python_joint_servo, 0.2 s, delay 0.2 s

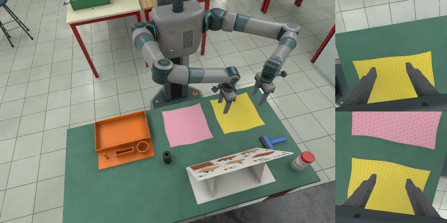R joints 99 -3 -102 85 -80 79 -5, 557 141 93, 0 0 -100, -100 -1 0, 72. L joints 85 60 -83 111 -92 93 -39, 556 359 93, 0 0 -100, 100 1 0, 72. Torso joints 639. Base. Camera 1203 -283 1096, -57 8 -82, 22 97 -6
right.servo_j([1.727, -0.044, -1.776, 1.478, -1.399, 1.377, -0.092])
right.gripper.move(0.072)
left.servo_j([1.487, 1.049, -1.457, 1.929, -1.601, 1.621, -0.688])
left.gripper.move(0.072)
torso.move(0.639)
base.move(0.000, 0.000, 0.000)

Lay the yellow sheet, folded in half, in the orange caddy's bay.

right.servo_j([1.659, -0.025, -1.826, 1.494, -1.461, 1.317, -0.059])
left.servo_j([1.432, 1.030, -1.520, 1.907, -1.663, 1.527, -0.705])
torso.move(0.637)
